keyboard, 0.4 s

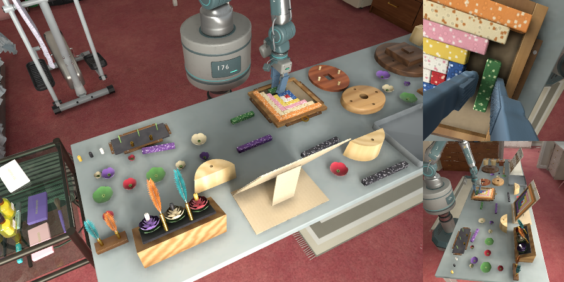R 235 839 1097, 1 100 0, -42 1 91, 24. Base. Camera 860, -3 73 69, 100 5 0

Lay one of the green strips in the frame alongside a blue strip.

> r7 s1 x2
